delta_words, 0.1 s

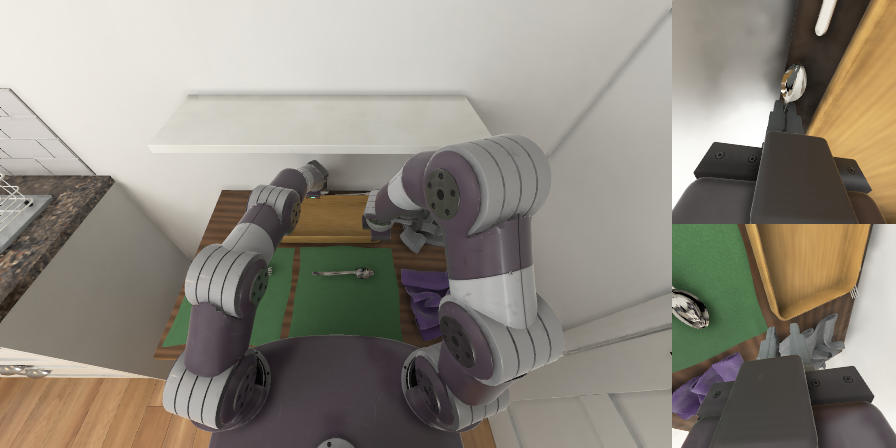R 129 589 436, 15 90 41, 1 -41 91, 18. L -92 662 679, -14 82 55, -1 55 -83, 5. Base. Head 0 52. Camera 691, 0 79 61, 100 0 0

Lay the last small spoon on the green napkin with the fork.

R right 0 tipaway 0 L up 6 tipaway 5 open 1 B500500500
